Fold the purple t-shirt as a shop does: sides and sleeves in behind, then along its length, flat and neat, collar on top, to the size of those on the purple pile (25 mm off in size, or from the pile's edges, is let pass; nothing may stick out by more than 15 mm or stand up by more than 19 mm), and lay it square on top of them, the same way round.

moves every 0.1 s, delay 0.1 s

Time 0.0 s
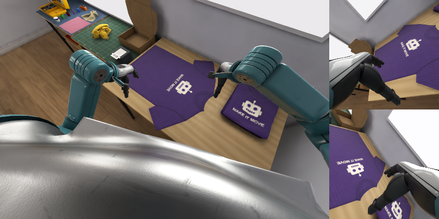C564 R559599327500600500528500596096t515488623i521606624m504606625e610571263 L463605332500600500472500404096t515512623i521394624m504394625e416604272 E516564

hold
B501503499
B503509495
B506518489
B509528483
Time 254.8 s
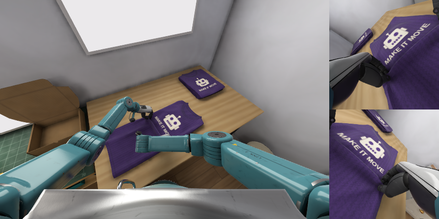C552 R500664311500600500587500550002t517540623i521557625m505557625e545594283 L472663360500600500413500450000t517459623i521443625m504444625e434596284 E500552

hold
hold
Li498526487
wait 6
R500500500 L500499500
R500494500e500494496 L500493500e502491500
R500485501e499485495 L500485500e504480501
R500477500e499477496 L500476500e505474500
R500473500e501475498 L500472500e503475499
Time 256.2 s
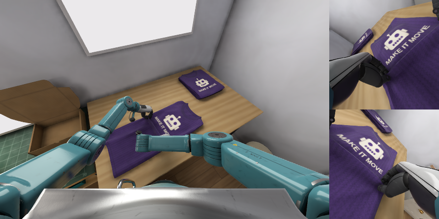C552 R500663311500600500587500550002t517540623i521557625m505557625e545594283 L472663361500600500413500450000t517459623i521443625m504444625e435595285 E500552

R500474500e501476499 L500474500e502476499
R500477500e500477498 L500477501e502475500
R500480500e499478497 L500480500e504475501
R500480500e499478497 L500480500e504475501
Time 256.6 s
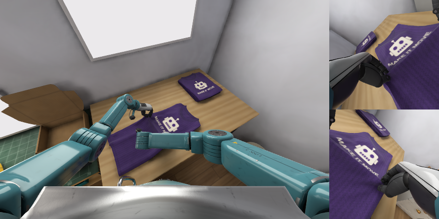C552 R500662314500600500587500550002t517540623i521557625m505557625e545593284 L472661363500600500413500450000t517459623i521443625m504444625e436594287 E500552

R500480500e499478498 L500480500e504475501
R500480500e499478498 L500480500e504475501
R500481500e499478498 L500481500e504475501
R500484499e498479497 L500484499e506474503
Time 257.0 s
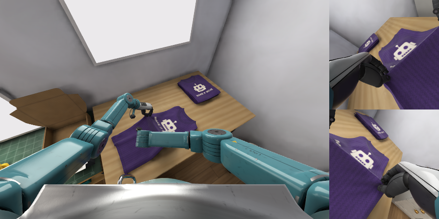C552 R500662315500600500587500550002t517540623i521557625m505557625e545593285 L472662365500600500413500450000t517459623i521443625m504444625e437593289 E500552

R499490499e497484497 L500490500e506478504
L501497500
R500500500 L500501500
hold
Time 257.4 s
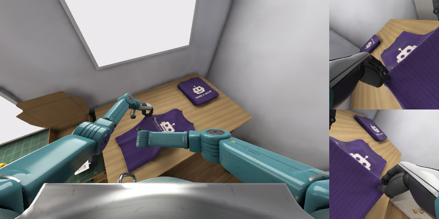C552 R500664316500600500587500550002t517540623i521557625m505557625e544593285 L472664366500600500413500450000t517459623i521443625m504444625e439591291 E500552

hold
hold
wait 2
R500499500 L500499500
R500496500e500496500 L500495500e501495500
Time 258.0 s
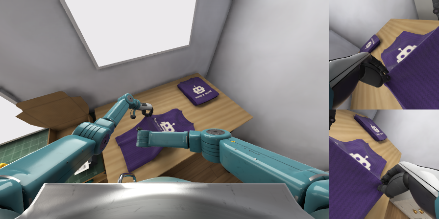C552 R500664316500600500587500550002t517540623i521557625m505557625e544593285 L472664366500600500413500450000t517459623i521443625m504444625e439591291 E500552

R500491500e500490499 L500490500e502489501
R500486500e499485499 L500485500e503482501
R500482500e499481498 L500482500e503478501
R500478500e500478499 L500478500e502476501
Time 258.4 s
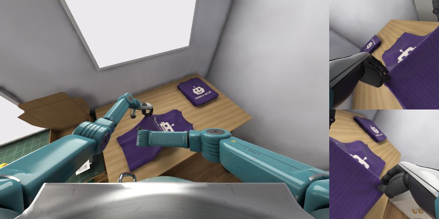C552 R500664317500600500587500550002t517540623i521557625m505557625e544593285 L472664366500600500413500450000t517459623i521443625m504444625e440591291 E500552

R500474500e501477500 L500474500e500477499
R500473500e501477500 L500473500e500478498
R500475500e501477500 L500475500e500478499
R500478500e500478499 L501478499e501477500
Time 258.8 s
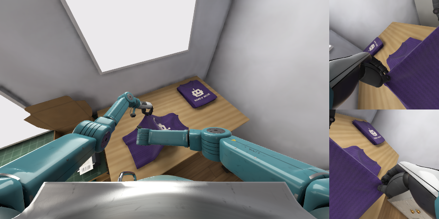C552 R500663318500600500587500549002t517540623i521557625m505557625e544592286 L472662367500600500413500450000t517459623i521443625m504444625e440590292 E500552

R500479500e500478499 L500479500e501476501
R500478500e500478499 L500478500e501477501
R500479500e500478499 L500479500e502476501
R500479500e500478499 L500479500e502476501
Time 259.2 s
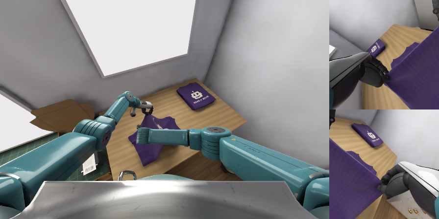C552 R500662319500600500587500550002t517540623i521557625m505557625e544592287 L472662368500600500413500450000t517459623i521443625m504444625e440589293 E500552

R500480499e499479499 L500479500e501476501
R500478499e500478500 L500478500e501477501
R500479500e500478499 L500479500e501476501
R500478501e500478500 L500478500e501476501
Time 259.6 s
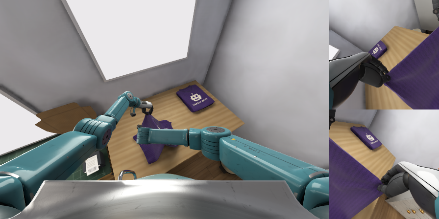C552 R500663319500600500587500550002t517540623i521557625m505557625e544592287 L472662368500600500413500450000t517459623i521443625m504444625e441588294 E500552

R500478500e500478500 L500477500e501477500
R500477500e500478500 L500477500e501478500
R500479500e500479500 L500480499e501477501
R500479500e500479500 L500480500e501476502
